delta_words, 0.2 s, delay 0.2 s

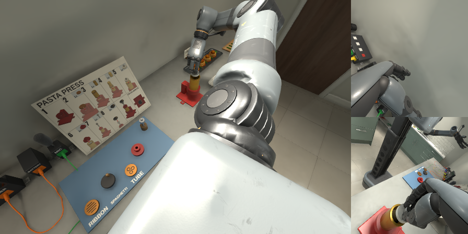R 104 463 618, -1 100 0, -43 0 -90, 7, tips 17 34 124, 24 58 125, 6 58 124, -14 43 56. L -509 184 -68, 7 -4 100, 93 -36 -8, 96, tips 17 13 122, 29 -106 123, 6 -107 125, -18 -107 121. Base. Head -56 55. Camera 679, 0 82 57, 100 0 0

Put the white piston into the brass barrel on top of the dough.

R right 4 down 8 near 2 close 7t502511497i499492497m500496499r500500500 L right 0 B500500500 E501500
